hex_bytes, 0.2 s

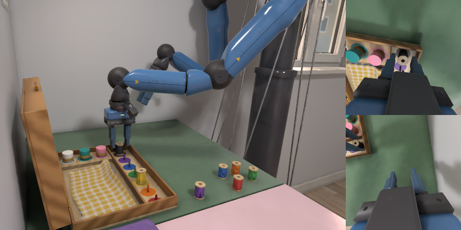R -116 263 1076, -40 89 -21, -47 0 88, 38. L -167 360 843, 0 100 0, 88 0 47, 40. Base. Camera 410, 1 29 96, 100 -5 0

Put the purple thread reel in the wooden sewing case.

8008008008008008009817E4805743800800800941800800800
